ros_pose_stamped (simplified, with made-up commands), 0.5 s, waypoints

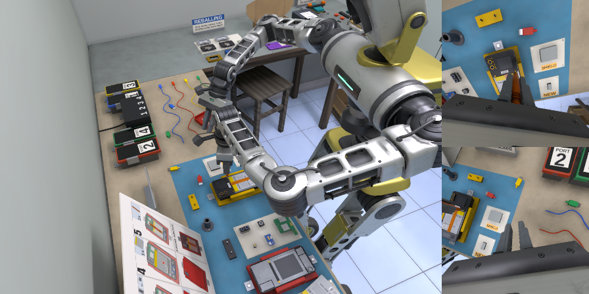R 434 -244 910, 39 31 -87, 63 -78 1, 14. L 402 -60 889, 0 0 -100, -32 -95 0, 14. Base. Camera 523 553 1615, -12 -69 -71, -98 20 -3
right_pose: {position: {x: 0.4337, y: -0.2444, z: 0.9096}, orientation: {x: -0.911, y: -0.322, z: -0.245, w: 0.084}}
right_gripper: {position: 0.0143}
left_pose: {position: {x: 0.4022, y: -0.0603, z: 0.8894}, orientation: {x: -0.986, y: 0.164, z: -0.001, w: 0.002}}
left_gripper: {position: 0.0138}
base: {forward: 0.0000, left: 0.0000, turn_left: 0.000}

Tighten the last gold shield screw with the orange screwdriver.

right_pose: {position: {x: 0.4341, y: -0.2446, z: 0.9094}, orientation: {x: -0.911, y: -0.322, z: -0.245, w: 0.084}}
left_pose: {position: {x: 0.4025, y: -0.0600, z: 0.8863}, orientation: {x: -0.749, y: 0.663, z: -0.001, w: -0.002}}
left_gripper: {position: 0.0000}
